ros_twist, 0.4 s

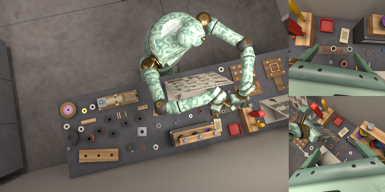R 572 -97 364, 49 20 -85, 39 -92 0, 110. L 675 34 199, 41 -32 -85, -61 -79 0, 110. Base. Camera 308 -491 1405, -9 9 -99, 66 75 1

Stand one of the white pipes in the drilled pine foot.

right_twist: {linear: {x: 0.000, y: 0.000, z: 0.000}, angular: {x: 0.00, y: 0.00, z: 0.00}}
right_gripper: {position: 0.110}
left_twist: {linear: {x: 0.000, y: 0.000, z: 0.000}, angular: {x: 0.00, y: 0.00, z: 0.00}}
left_gripper: {position: 0.110}
cmd_vel: {linear: {x: 0.046, y: 0.077}, angular: {z: 0.064}}
